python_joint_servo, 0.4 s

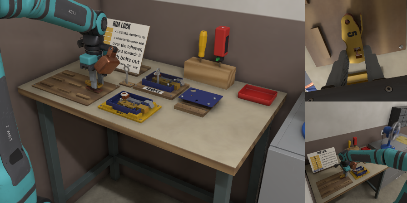R joints -7 -7 121 0 65 106, 556 58 39, 0 0 -100, 99 -16 0, 26. Camera -406 -599 582, 80 36 -47, 41 -91 0
arm.servo_j([-0.117, -0.114, 2.111, -0.002, 1.139, 1.844])
arm.gripper.move(0.026)

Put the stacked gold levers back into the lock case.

arm.servo_j([-0.098, -0.132, 2.097, -0.001, 1.170, 1.825])
arm.gripper.move(0.016)
